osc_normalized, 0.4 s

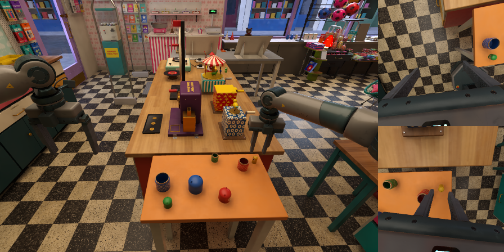R 728 -309 84, 0 0 -100, -15 -99 0, 42. L 576 375 230, 0 0 -100, 0 -100 0, 128. Base. Camera 144 0 631, 82 0 -58, 0 -100 0

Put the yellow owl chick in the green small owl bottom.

[0.014, -0.007, -0.120, 0.000, 0.000, 0.000, 0.35, 0.000, 0.000, 0.000, 0.000, 0.000, 0.000, -1.00, 0.000, 0.000, 0.000]
